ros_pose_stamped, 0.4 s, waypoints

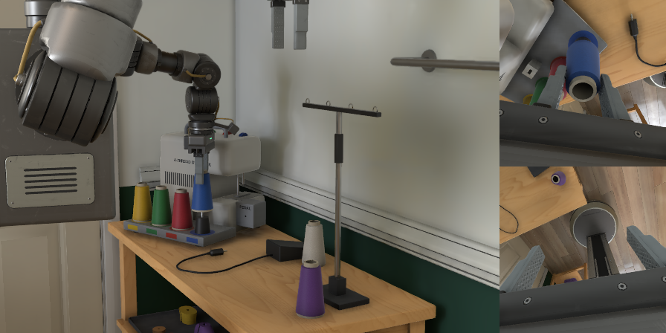R 456 26 539, 0 0 -100, 0 -100 0, 110. L 437 685 181, -1 0 -100, -43 -90 0, 42. Base. Camera 39 -1218 544, 26 95 -17, 96 -27 0
right_pose: {position: {x: 0.4558, y: 0.0264, z: 0.5394}, orientation: {x: 1.000, y: 0.000, z: 0.000, w: 0.000}}
right_gripper: {position: 0.1100}
left_pose: {position: {x: 0.4371, y: 0.6847, z: 0.1805}, orientation: {x: 0.976, y: -0.218, z: -0.002, w: 0.000}}
left_gripper: {position: 0.0424}
base: {forward: 0.0000, left: 0.0000, turn_left: 0.000}

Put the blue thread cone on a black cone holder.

right_pose: {position: {x: 0.4561, y: 0.0265, z: 0.5393}, orientation: {x: 1.000, y: 0.000, z: 0.000, w: 0.000}}
left_pose: {position: {x: 0.4362, y: 0.6846, z: 0.1276}, orientation: {x: 0.976, y: -0.218, z: -0.002, w: 0.000}}
left_gripper: {position: 0.0391}
